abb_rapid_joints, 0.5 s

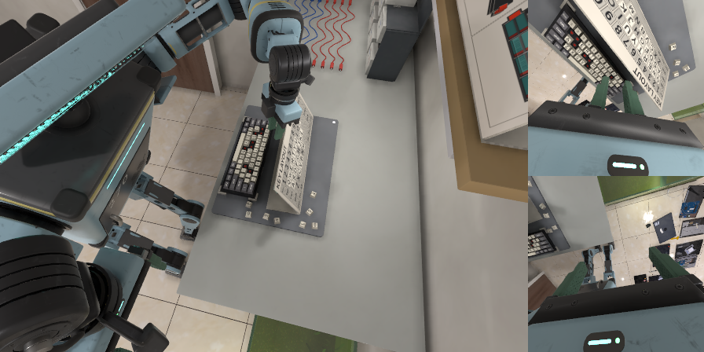R joints 20 136 37 119 141 -86 46, 344 -261 335, 0 0 -100, 0 -100 0, 110. L joints 138 48 -100 110 113 -90 101, 445 211 187, -10 -8 -99, 65 -76 -1, 26. Torso joints 412. Base. Camera 530 -233 770, -12 46 -88, 97 24 -1
T_ROB_R: MoveAbsJ [19.5,136.3,36.6,119.3,141.4,-85.6,45.8], vmax, fine, tool0;
T_ROB_R: g_MoveTo 110.0;
T_ROB_L: MoveAbsJ [138.0,48.2,-100.2,110.0,113.0,-89.9,101.5], vmax, fine, tool0;
T_ROB_L: g_MoveTo 26.0;
Set_torso [412.1];
Set_base [0.0,0.0,0.0];

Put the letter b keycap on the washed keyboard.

T_ROB_R: MoveAbsJ [19.3,136.2,36.5,119.5,141.3,-85.4,45.8], vmax, fine, tool0;
T_ROB_L: MoveAbsJ [134.2,27.3,-102.7,87.3,112.2,-82.0,126.3], vmax, fine, tool0;
Set_torso [413.4];
